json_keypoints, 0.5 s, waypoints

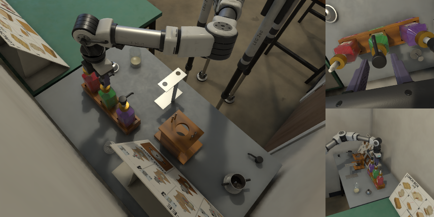R 803 -110 222, 0 1 -100, 7 100 1, 42. Base. Camera 1008 329 899, -36 -27 -89, -69 72 6
{"arm": {"points": [803.4, -111.2, 341.6, 801.3, -141.1, 221.3, 805.5, -79.1, 221.9]}, "base": [0.0, 0.0, 0.000]}

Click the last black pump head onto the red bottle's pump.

{"arm": {"points": [747.4, -13.3, 379.4, 734.5, -45.2, 259.2, 759.9, 20.2, 259.6]}}
